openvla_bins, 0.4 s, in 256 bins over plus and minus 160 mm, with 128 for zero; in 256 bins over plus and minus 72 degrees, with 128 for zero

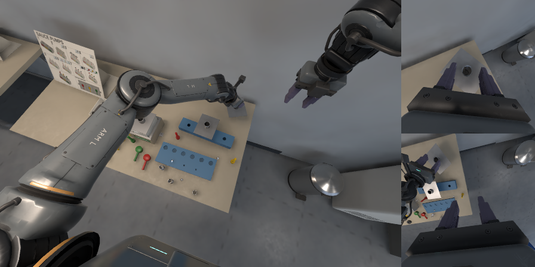R 304 -105 481, 0 36 93, 94 32 -12, 46. L 195 -172 804, 48 -3 88, 58 76 -29, 54. Base. Head 19 69. Camera 868, 0 -36 -93

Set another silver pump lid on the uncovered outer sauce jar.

128 128 128 128 128 128 123 131 128 131 128 128 131 145 128 128 128 128 128
